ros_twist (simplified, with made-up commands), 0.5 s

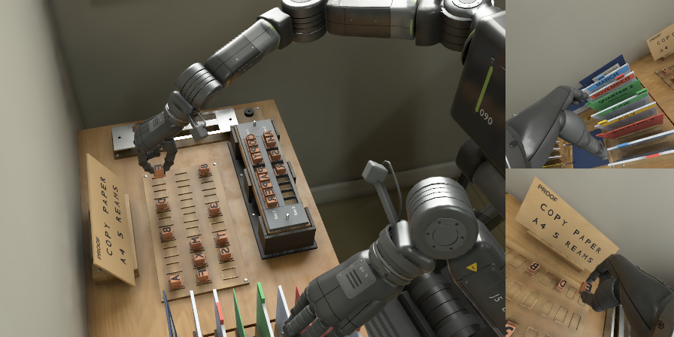R 659 -320 97, 0 0 -100, 99 -15 0, 6, tips 15 31 124, 15 61 125, 7 44 63, -10 41 57, -22 41 52. L 551 229 324, -1 0 -100, -100 0 1, 96, tips 15 12 123, 21 -106 124, 4 -106 125, -13 -107 122, -28 -104 102. Base. Camera 777 508 1015, -25 -61 -75, -93 37 1

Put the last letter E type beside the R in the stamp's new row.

right_twist: {linear: {x: -0.172, y: 0.076, z: 0.069}, angular: {x: 0.00, y: -0.01, z: -0.02}}
right_gripper: {position: 0.000}
right_thumb: {thumb_x: 0.000, thumb_y: 0.000, thumb_z: 0.000}
right_index: {index_x: 0.000, index_y: 0.000, index_z: 0.000}
right_middle: {middle_x: 0.000, middle_y: 0.000, middle_z: 0.000}
right_ring: {ring_x: -0.002, ring_y: 0.002, ring_z: -0.002}
right_little: {little_x: -0.001, little_y: 0.002, little_z: -0.002}
left_twist: {linear: {x: -0.001, y: 0.000, z: 0.001}, angular: {x: 0.00, y: 0.00, z: 0.00}}
left_gripper: {position: 0.096}
left_thumb: {thumb_x: 0.000, thumb_y: 0.000, thumb_z: 0.000}
left_index: {index_x: 0.000, index_y: 0.000, index_z: 0.000}
left_middle: {middle_x: 0.000, middle_y: 0.000, middle_z: 0.000}
left_ring: {ring_x: 0.000, ring_y: 0.000, ring_z: 0.000}
left_little: {little_x: 0.000, little_y: 0.000, little_z: 0.000}
cmd_vel: {linear: {x: 0.000, y: 0.000}, angular: {z: 0.000}}
